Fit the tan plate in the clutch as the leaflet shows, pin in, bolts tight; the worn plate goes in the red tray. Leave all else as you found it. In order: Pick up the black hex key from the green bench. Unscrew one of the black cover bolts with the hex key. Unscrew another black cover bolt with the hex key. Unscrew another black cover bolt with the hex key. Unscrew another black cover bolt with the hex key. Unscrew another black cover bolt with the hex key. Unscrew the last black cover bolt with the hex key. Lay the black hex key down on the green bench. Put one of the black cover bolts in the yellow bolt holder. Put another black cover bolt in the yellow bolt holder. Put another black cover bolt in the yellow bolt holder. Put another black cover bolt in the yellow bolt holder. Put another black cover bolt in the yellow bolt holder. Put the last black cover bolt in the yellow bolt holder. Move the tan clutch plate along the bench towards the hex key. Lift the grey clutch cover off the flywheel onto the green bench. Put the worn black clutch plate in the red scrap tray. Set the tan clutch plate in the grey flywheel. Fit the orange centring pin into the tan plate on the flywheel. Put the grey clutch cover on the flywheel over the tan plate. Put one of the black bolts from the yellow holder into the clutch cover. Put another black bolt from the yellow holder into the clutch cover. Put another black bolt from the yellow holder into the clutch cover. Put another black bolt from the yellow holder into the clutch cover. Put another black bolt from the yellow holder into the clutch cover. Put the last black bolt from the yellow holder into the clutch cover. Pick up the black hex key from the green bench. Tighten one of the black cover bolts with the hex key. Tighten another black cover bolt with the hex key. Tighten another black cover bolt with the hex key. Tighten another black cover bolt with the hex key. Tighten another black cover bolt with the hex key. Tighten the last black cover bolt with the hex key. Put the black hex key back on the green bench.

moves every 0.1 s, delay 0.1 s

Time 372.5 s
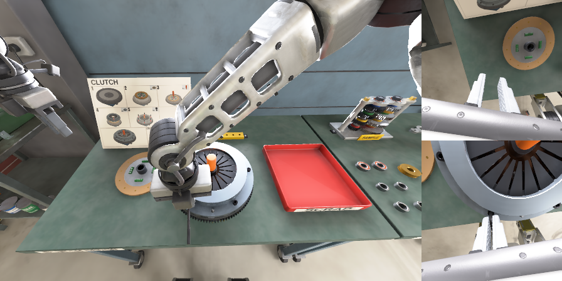C545 R486593284500600500598500519005e542493292 L395568324500600500594500465024e374535258 E500545

R502500501500444500500
R502500502499444500500
R501500502499443500500e509512507
R501500502500443500500
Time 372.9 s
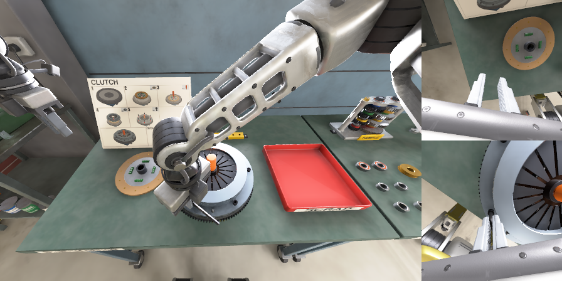C545 R487593284500600500551500586005e547500297 L395568324500600500594500465024e374535258 E500545

R500500502500443500500
R499500502499444500500
R499500502499444500500
R498500502499443501500e504508503
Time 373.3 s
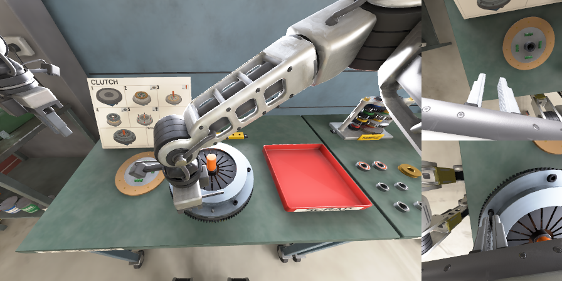C545 R487593286500600500458500591005e550506300 L395568323500600500594500465024e374534258 E500545

R498500501499443500500
R497500500500444500500
R497500500500443500500
R497500499499443501500
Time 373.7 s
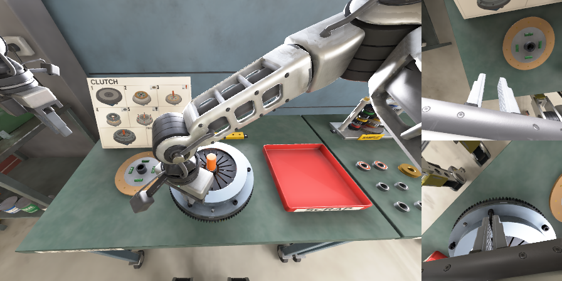C545 R486592287500600501404500528005e551510301 L395568323500600500594500465024e374534258 E500545

R497500499499444500500e502508503
R497500498499443500500
R498500498500443500500
R498500497500444500500e499504501
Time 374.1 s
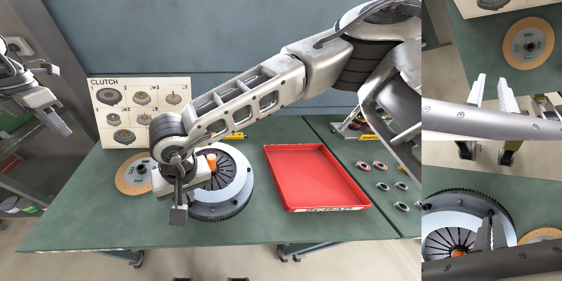C545 R485593286500600500416500446005e551514302 L395568324500600500594500465024e374534258 E500545

R498500497499444500500
R499500497499443500500
R500499497499447500500
R500495498500469500500
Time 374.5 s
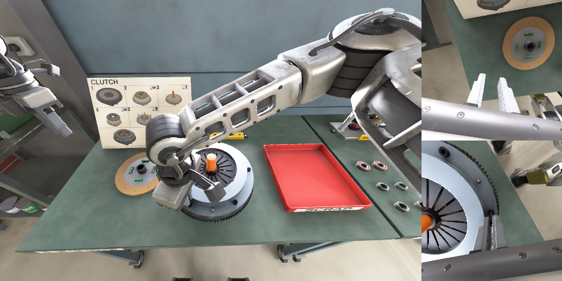C545 R484593285500600500485500401005e551517303 L395568323500600500594500465024e374534258 E500545

R500492499500496500500
R500494501500525500500e500491498
R501498503500548500500e501490498
R501500503500557500500
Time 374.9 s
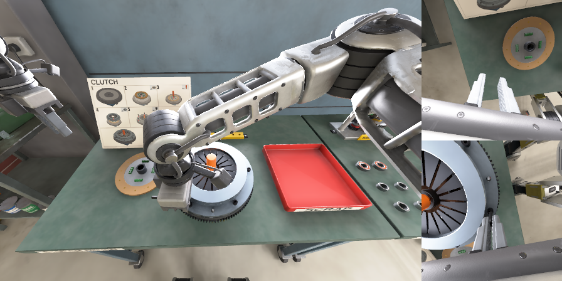C545 R484590285500600500476500403005e551514302 L395568324500600500594500465024e374534258 E500545

R502500502500558500500
R502500502500558500500
R502501502500558500500e500490497
R503501501500559500500
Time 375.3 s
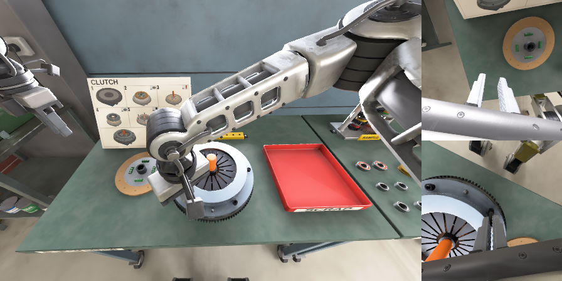C545 R485590286500600500410500456005e551511301 L395568324500600500594500465024e374535258 E500545

R503500500500559500500
R503500500500558500500
R503500499500558500500e498488496
R503500498500559499500
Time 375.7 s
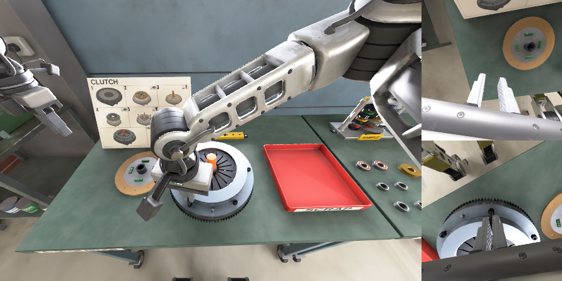C545 R486591286500600500409500542005e551506300 L395568324500600500594500465024e374534258 E500545

R502500498500559499500
R501501497500558500500
R501500497501558500500e494485493
R500500497500558500500
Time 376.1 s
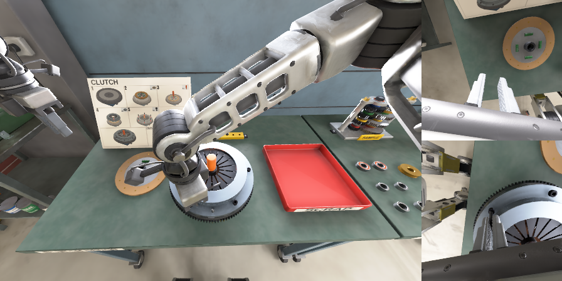C545 R487591285500600500475500597005e549501298 L395568324500600500594500465024e374535258 E500545

R500500497500559500500
R499500498500559500500e490484490
R499500498500558499500
R498500498500558499500
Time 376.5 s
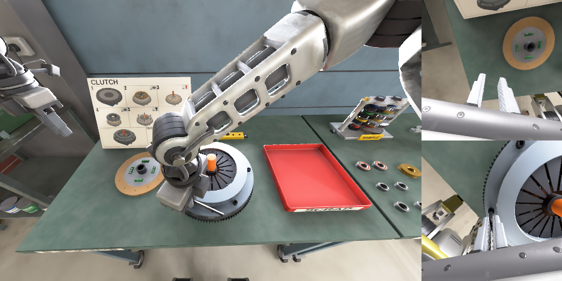C545 R487591284500600500550500587005e546496295 L395568323500600500594500465024e374534258 E500545

R497501499501559500500
R497501499501559500500
R498500499500558500500
R498500500500558500500
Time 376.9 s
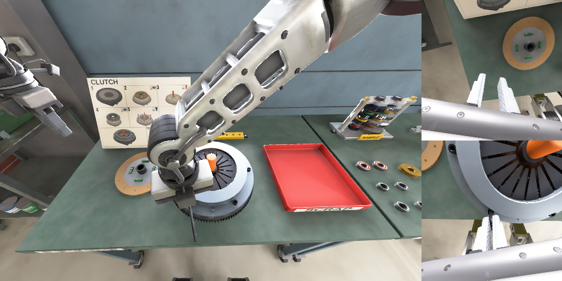C545 R486591284500600500600500505005e539488288 L395568324500600500594500465024e374534258 E500545

R497500501500554500500
R498500501500534500500
R500500501500512500500
hold
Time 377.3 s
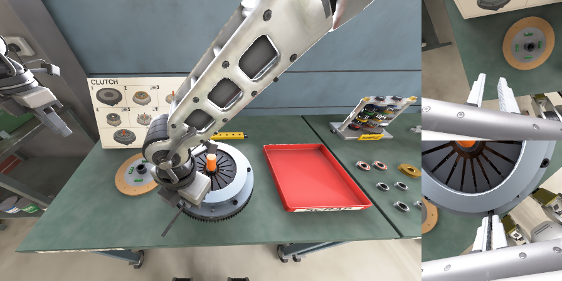C545 R485591284500600500584500446005e535484284 L395568324500600500594500465024e374534258 E500545

hold
R500500499
R500501499500498500500
R500503499500496500500
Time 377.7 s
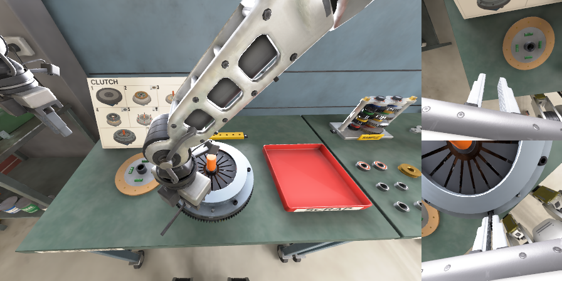C545 R485591284500600500584500445005e535484284 L395568324500600500594500465024e374534258 E500545

R500504500500495500500
R500500500500501500500
hold
hold
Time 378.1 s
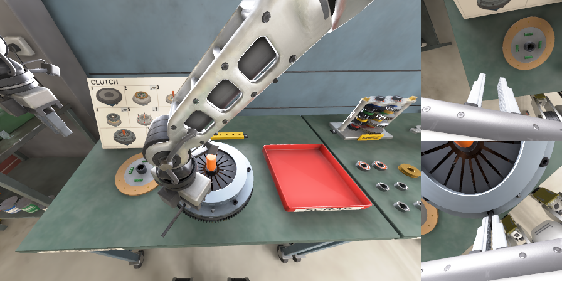C545 R485591284500600500584500446005e535484284 L395568324500600500594500465024e374534258 E500545

hold
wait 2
R500497500
R499495501
R499498501500501500500
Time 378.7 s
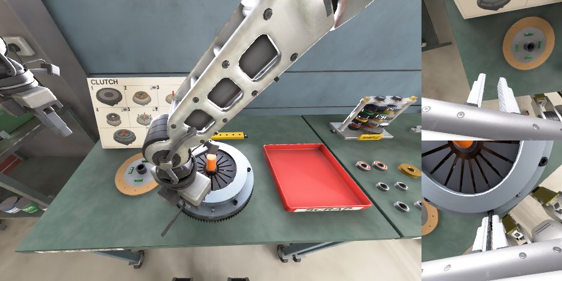C545 R485590284500600500585500447005e535484284 L395568324500600500594500465024e374534258 E500545

R500502500500502500500
hold
R500501500
hold
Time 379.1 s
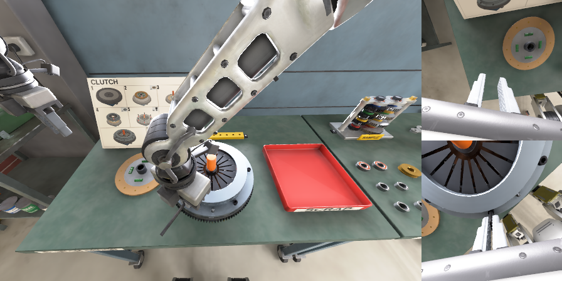C545 R485591284500600500584500445005e535484284 L395568324500600500594500465024e374534258 E500545

hold
R500500500499500500500
hold
R500501500500499500500
R500502500500497500500
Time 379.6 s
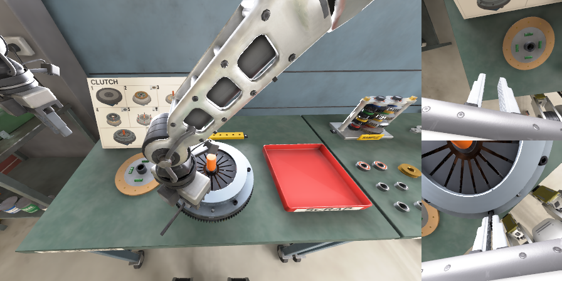C545 R485591284500600500584500446005e535484284 L395568324500600500594500465024e374534258 E500545

R500503500500495500500
R500503500500495500500
hold
R500500500500499500500
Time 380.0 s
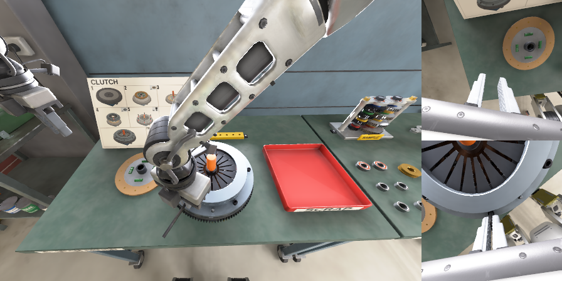C545 R485592284500600500587500451005e535485285 L395568324500600500594500465024e374534258 E500545

hold
hold
R501500500500476500500
R503501499500452500500
R503501500500444500500
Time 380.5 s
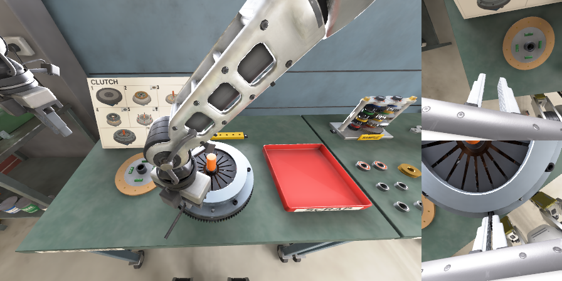C545 R485592284500600500597500474005e537488288 L395568324500600500594500465024e374534258 E500545

R503501500500444500500
R503500501499444500500
R503500502499443500500
R502500502500443500500
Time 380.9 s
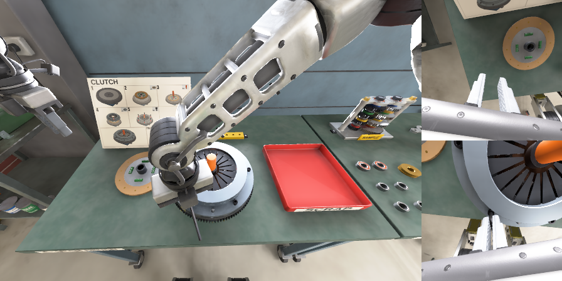C545 R486592284501600500583500556005e544495294 L395568324500600500594500465024e374534258 E500545

R502500502500444500500e509512508
R501500503500444500500
R501500503499443500500
R500500503499443500500
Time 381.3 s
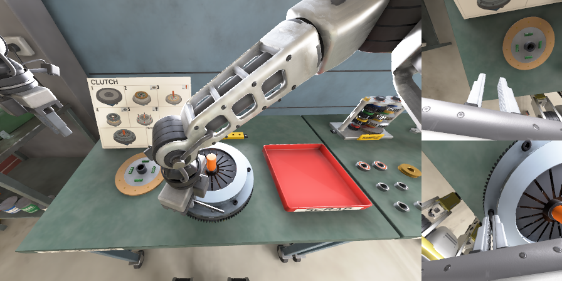C545 R487592285501600501512499599005e548501298 L395568324500600500594500465024e374534258 E500545

R499500503500444500500e505510505
R498500503500444501500
R498500503500443501500
R497500502500443501500e502509503
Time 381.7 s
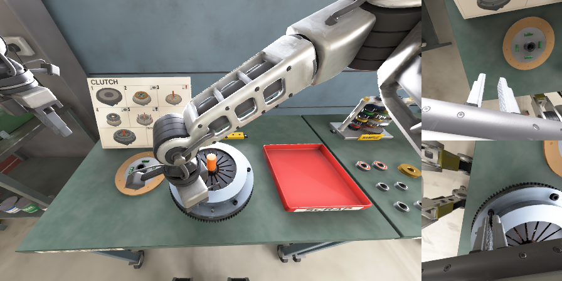C545 R487592286500600500433500575005e550506300 L395568324500600500594500465024e374534258 E500545

R497500501500443500500
R496500501500443500500
R496500500500444500500
R496500499500444501500e500507502
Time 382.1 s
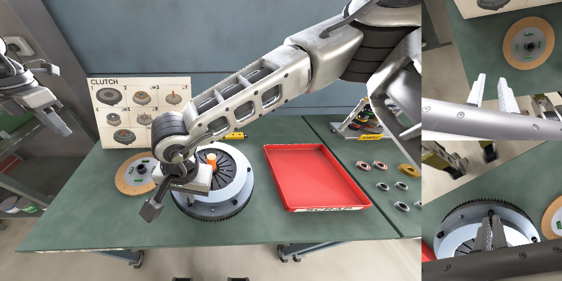C545 R486592287500600500400500498005e550510301 L395568324500600500594500465024e374534258 E500545

R496500499500443501500e500506502
R497500498500443501500e500507502
R497500498499443501500
R498500497499443500500
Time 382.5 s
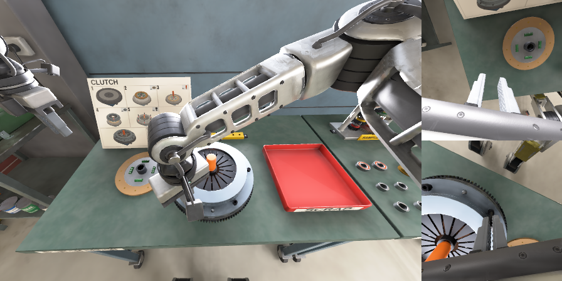C545 R484592286500600500436500423005e550514302 L395568324500600500594500465024e374535258 E500545

R498499497500448500500
R499495498500469501500
R499492500500496501500
R500494501500525500500e501491498
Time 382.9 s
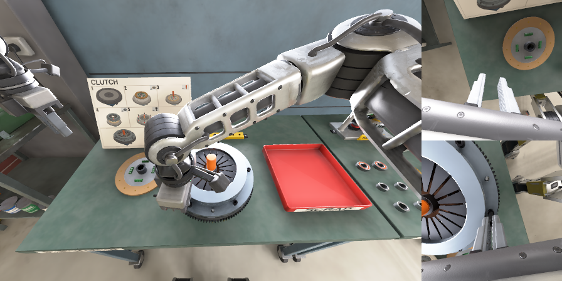C545 R484591285500600500489500401005e551515303 L395568324500600500594500465024e374534258 E500545

R501498502500547500500e499490497
R502500503500557500500
R502500503500559500500
R503500502500559500500
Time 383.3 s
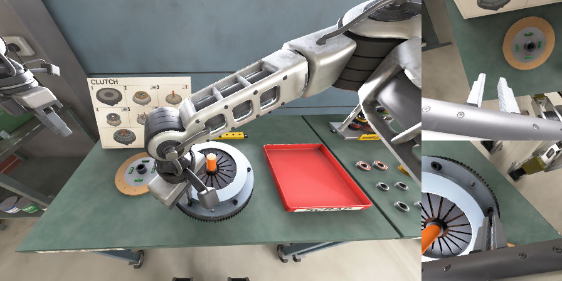C545 R484590286499600500428500431005e551511302 L395568324500600500594500465024e374534258 E500545

R503501501500558500500e500489497
R503501500500558500500
R503500500500558500500
R503500499500558500500e498487495
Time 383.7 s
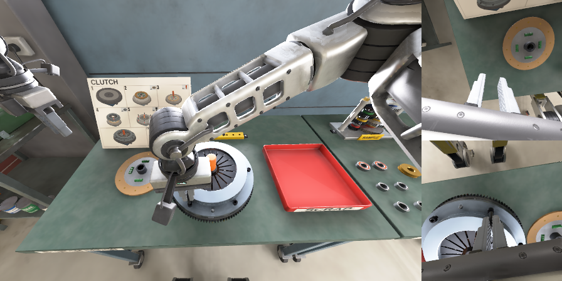C545 R486590287499600500401499512005e551507300 L395568324500600500594500465024e374534258 E500545

R503500498500559500500
R503500498500559499500
R502500498500558499500
R501500498500558500500
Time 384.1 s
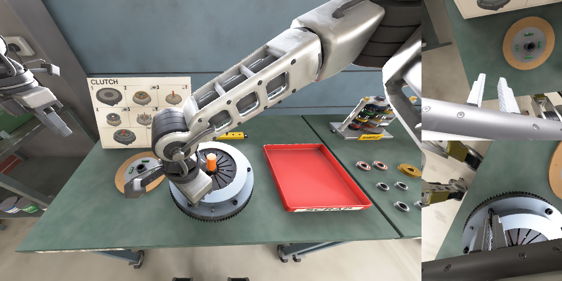C545 R487590286500600500446500584005e549501298 L395568324500600500594500465024e374534258 E500545

R501501497500559500500e493485492
R500501496500559500500
R499500497501558500500
R499500497501558500500
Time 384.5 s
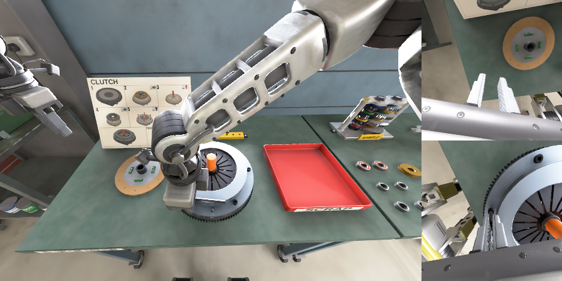C545 R487590285500600500531500595005e546495294 L395568324500600500594500465024e374534258 E500545

R499500497500559500500
R498500498500559500500e486484487
R497500499500558499500
R496500500500558500500
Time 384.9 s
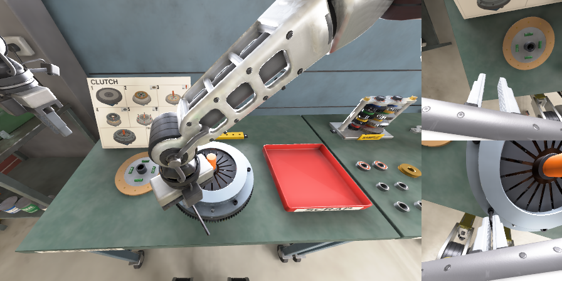C545 R486591284500600500593500536005e540488289 L395568324500600500594500465024e374534258 E500545

R497500500500558500500
R497500501500558500500e488490487
R497500501500554500500e490493490
R499500501500534500500
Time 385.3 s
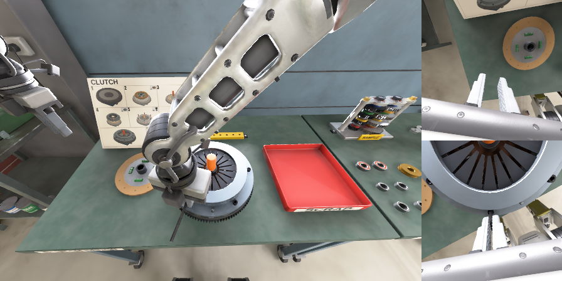C545 R485591284500600500587500452005e534483283 L395568324500600500594500465024e374534258 E500545

R500500500500512500500
hold
hold
R500501500
R500502500500498500500e501504504
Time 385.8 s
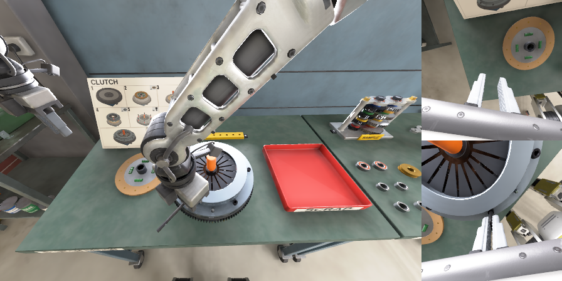C545 R485591284500600500576500435005e534483283 L395568324500600500594500465024e374534258 E500545

R500503500500496500500e503506507
R500503500500495500500e504507507
R500503500500491500500e505508508
R501501499500472500500
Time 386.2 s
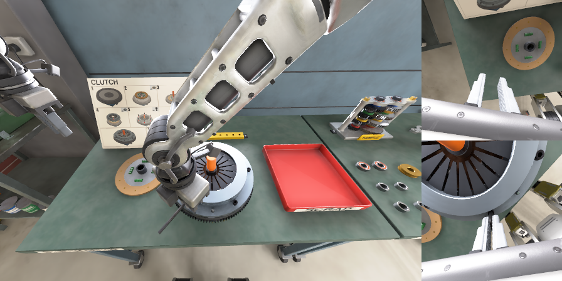C545 R485592284500600500580500440005e535486286 L395568323500600500594500465024e374534258 E500545

R502501499500453500500
R503500499500445500500
R503500500499443500500
R503500501499443500500
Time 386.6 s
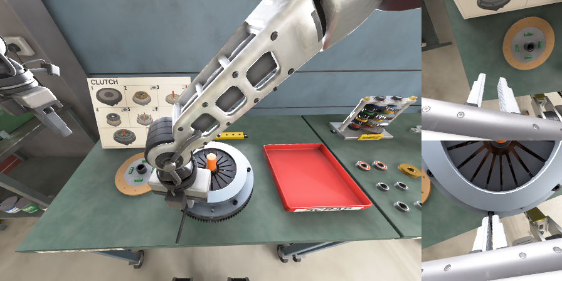C545 R485592284500600500600500494005e539490290 L395568324500600500594500465024e374534258 E500545

R503500501499443501500
R502500502500442501500
R502500502500442500500
R501500502500443500500e506511506
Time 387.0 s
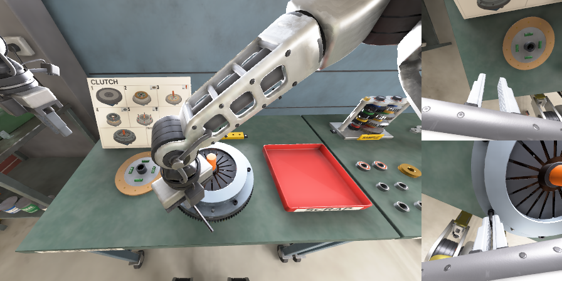C545 R487592284500600500560500580005e546499296 L395568324500600500594500465024e374534258 E500545

R501500503500443500500
R500500503500443500500
R499500503499443500500
R498500503499443500500
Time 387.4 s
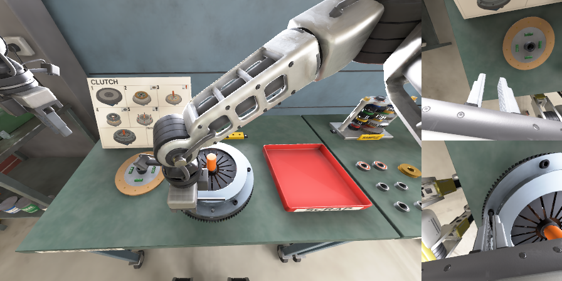C545 R487592286500600501479499598005e549504299 L395568324500600500594500465024e374534258 E500545

R498500502500442501500e504509504
R497500502500442501500
R497500501500443500500
R497500501500443500500
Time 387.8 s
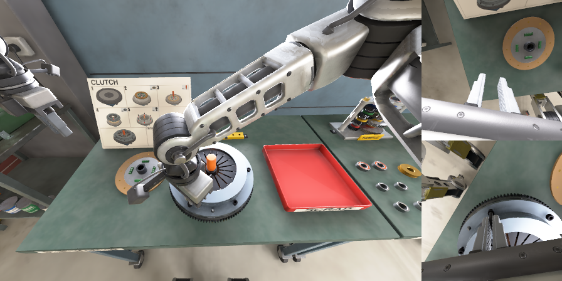C545 R486592287500600500412500547005e551509301 L395568324500600500594500465024e374535258 E500545

R496500500499442501500e501508502
R496500500499442501500
R496500499500443500500
R497500498500443500500
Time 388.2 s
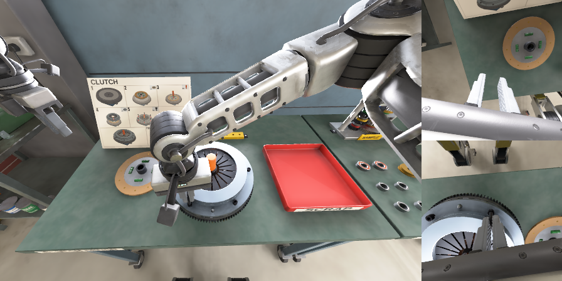C545 R485592287500600500407500463005e551513302 L395568323500600500594500465024e374534258 E500545

R497500498500443501500
R498500497500443501500e500505501
R498499497500446501500
R498497498500467500500
